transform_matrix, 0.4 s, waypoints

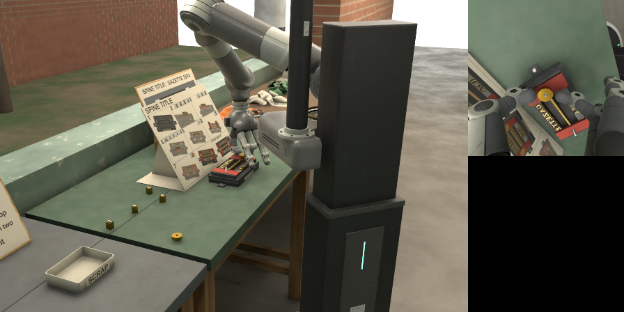R 461 103 847, -8 -1 -100, -98 -20 8, 33, tips 0 -29 158, 30 112 167, 0 27 160, -30 111 168. Base. Camera -1080 676 1462, 88 -31 -35, -33 -94 0
matrix: 0.202 -0.976 -0.075 0.461 -0.979 -0.202 -0.015 0.103 -0.001 0.077 -0.997 0.847; gripper: 0.033; thumb: 0.000 -0.029 0.158; index: 0.030 0.112 0.167; middle: 0.000 0.027 0.160; ring: -0.030 0.111 0.168
base: 0.000 0.000 0.000

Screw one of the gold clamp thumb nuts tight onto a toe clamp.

matrix: 0.204 -0.976 -0.075 0.461 -0.979 -0.204 -0.015 0.103 -0.001 0.076 -0.997 0.850; gripper: 0.031; index: 0.030 0.123 0.158; middle: 0.000 0.026 0.160; ring: -0.030 0.124 0.157
